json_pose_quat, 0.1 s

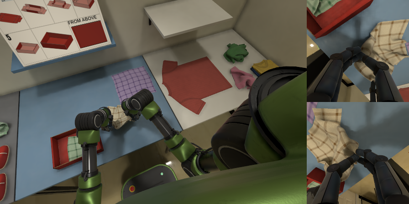R 450 -65 96, 0 -1 -100, -70 -71 1, 0, tips 0 -5 145, 12 4 146, -12 4 147. L 450 68 95, -1 0 -100, 82 -57 0, 0, tips 0 5 145, 12 -1 147, -12 -3 147. Base. Camera 94 -27 842, 46 -21 -86, -41 -91 0
{"right": {"position": [0.450, -0.065, 0.096], "rotation": [0.004, 0.926, -0.379, 0.002], "gripper": 0.000, "thumb": [0.000, -0.005, 0.145], "index": [0.012, 0.004, 0.146], "middle": [-0.012, 0.004, 0.147]}, "left": {"position": [0.450, 0.068, 0.095], "rotation": [0.000, 0.886, 0.464, -0.003], "gripper": 0.000, "thumb": [0.000, 0.005, 0.145], "index": [0.012, -0.001, 0.147], "middle": [-0.012, -0.003, 0.147]}, "base": [0.000, 0.000, 0.000]}

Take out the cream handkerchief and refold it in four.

{"right": {"position": [0.432, -0.066, 0.080], "thumb": [0.000, 0.023, 0.128], "index": [0.012, -0.016, 0.135], "middle": [-0.012, -0.021, 0.133]}, "left": {"position": [0.432, 0.068, 0.079], "rotation": [0.000, 0.889, 0.458, -0.003], "thumb": [0.000, -0.016, 0.132], "index": [0.012, 0.017, 0.137], "middle": [-0.012, 0.016, 0.137]}}
